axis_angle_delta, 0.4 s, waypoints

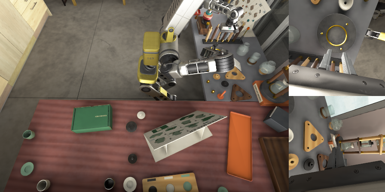R 495 -52 186, 94 1 -34, 34 -3 94, 0. L 485 189 172, 0 0 -100, -100 0 0, 30. Base. Camera -47 -793 1014, -5 46 -89, 100 7 -3

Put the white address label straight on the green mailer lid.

right position: -1.9 3.2 0.0; rotation: 0.00 0.00 1.00 5.0; gripper: 0.0
left position: 0.0 0.0 0.0
base: 0.0 0.0 0.0
